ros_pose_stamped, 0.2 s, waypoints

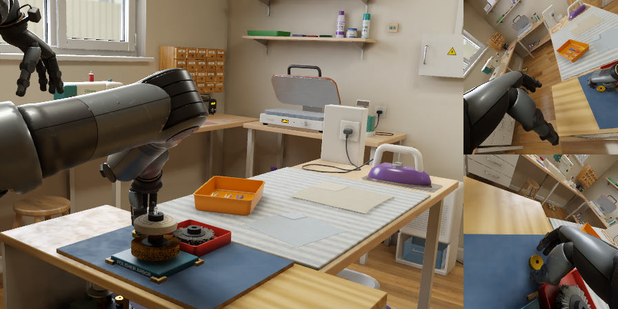R 698 -130 884, -1 0 -100, 89 46 -1, 44, tips 17 17 123, 26 77 124, 6 77 124, -13 40 67. L 616 74 1193, 0 0 -100, -100 0 0, 96, tips 17 13 122, 29 -106 123, 6 -107 125, -18 -107 121. Camera -351 -669 1291, 94 29 -19, 30 -95 4
right_pose: {position: {x: 0.6977, y: -0.1295, z: 0.8843}, orientation: {x: -0.520, y: -0.854, z: 0.003, w: 0.002}}
right_gripper: {position: 0.0440}
right_thumb: {thumb_x: 0.0167, thumb_y: 0.0166, thumb_z: 0.1233}
right_index: {index_x: 0.0263, index_y: 0.0770, index_z: 0.1242}
right_middle: {middle_x: 0.0056, middle_y: 0.0772, middle_z: 0.1243}
right_ring: {ring_x: -0.0131, ring_y: 0.0403, ring_z: 0.0667}
left_pose: {position: {x: 0.6158, y: 0.0744, z: 1.1926}, orientation: {x: 0.707, y: -0.707, z: 0.000, w: 0.001}}
left_gripper: {position: 0.0960}
left_thumb: {thumb_x: 0.0169, thumb_y: 0.0127, thumb_z: 0.1220}
left_index: {index_x: 0.0291, index_y: -0.1060, index_z: 0.1235}
left_middle: {middle_x: 0.0056, middle_y: -0.1069, middle_z: 0.1246}
left_ring: {ring_x: -0.0180, ring_y: -0.1070, ring_z: 0.1210}

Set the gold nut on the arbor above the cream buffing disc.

right_pose: {position: {x: 0.6996, y: -0.1289, z: 0.8663}, orientation: {x: -0.521, y: -0.853, z: 0.005, w: 0.004}}
right_gripper: {position: 0.0370}
right_thumb: {thumb_x: 0.0167, thumb_y: 0.0221, thumb_z: 0.1233}
right_index: {index_x: 0.0258, index_y: 0.0725, index_z: 0.1242}
right_middle: {middle_x: 0.0056, middle_y: 0.0722, middle_z: 0.1243}
right_ring: {ring_x: -0.0132, ring_y: 0.0404, ring_z: 0.0662}
left_pose: {position: {x: 0.6159, y: 0.0743, z: 1.1925}, orientation: {x: 0.707, y: -0.707, z: 0.000, w: 0.001}}
